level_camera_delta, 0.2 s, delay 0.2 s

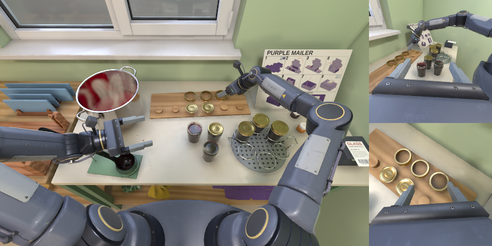R 213 656 673, -42 80 43, 72 1 69, 82. L -133 502 325, 92 15 36, 36 0 -93, 96. Base. Head 0 54. Camera 755, 0 82 58, 100 0 0

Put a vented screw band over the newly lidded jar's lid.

R509523527501518499500 L500500500500500500500 B500500500 E501500
